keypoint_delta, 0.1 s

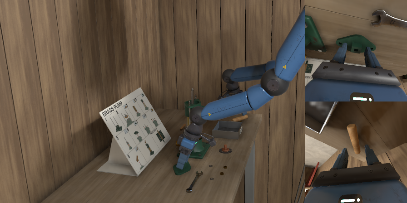R 435 649 1979, 29 94 19, -56 0 83, 52. L 82 687 1461, -31 94 13, -36 1 -93, 55. Base. Camera 1497, -2 27 96, 100 6 0

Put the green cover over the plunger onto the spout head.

R500500500 L501502500 B500500500
